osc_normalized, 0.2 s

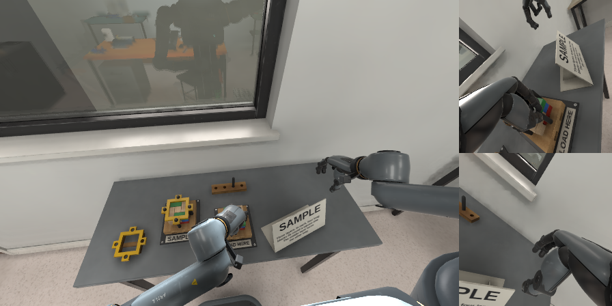R 449 -406 994, -1 1 -100, 100 -1 -1, 62, tips 16 8 123, 27 86 125, 6 86 125, -13 40 66. L 362 -66 898, 9 -5 -100, -75 66 -10, 1, tips 17 -37 123, 24 -54 124, 6 -54 124, -14 -42 56. Base. Camera 130 -11 1516, 68 -9 -72, -13 -99 0

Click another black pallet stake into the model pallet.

[0.000, 0.000, 0.000, 0.000, 0.000, 0.000, -0.29, 0.000, 0.000, 0.000, 0.000, 0.000, 0.000, 0.000, 0.000, 0.000, 0.000, 0.000, 0.000, 0.000, 0.001, -0.003, 0.000, 0.000, 0.000, 1.00, -0.003, 0.050, 0.024, 0.003, -0.046, 0.019, 0.000, -0.042, 0.020, -0.001, 0.001, 0.013, 0.000, 0.000, 0.000]
